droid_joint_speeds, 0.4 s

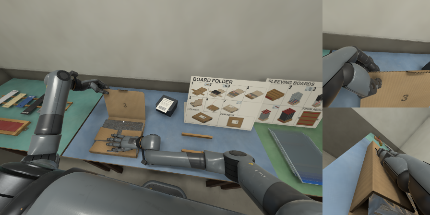R joints 40 12 -91 91 27 -15 14, 301 275 772, -2 43 -90, 0 90 43, 27, tips 53 104 74, 33 143 96, 6 153 101, -22 144 97. L joints 3 44 25 100 76 -82 27, 532 436 981, 3 -71 -70, -96 -22 18, 0, tips 18 -45 120, 25 -59 123, 6 -58 125, -14 -62 120. Torso joints 670. Base. Head 12 50. Camera 126 14 1421, 63 14 -77, 21 -98 0

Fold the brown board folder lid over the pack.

[0.00, -0.02, -0.01, -0.04, 0.02, 0.03, -0.01, 0.87, 0.000, 0.000, 0.000, 0.000, 0.000, 0.001, 0.000, 0.000, 0.000, 0.000, 0.000, 0.000, -0.50, -0.40, 0.59, 0.46, 0.50, 0.04, -0.65, 1.00, 0.000, -0.006, -0.002, 0.000, 0.000, 0.000, 0.000, 0.003, -0.001, 0.000, 0.003, 0.000, 0.000, 0.000, 0.000, 0.000, 0.00, 0.00]
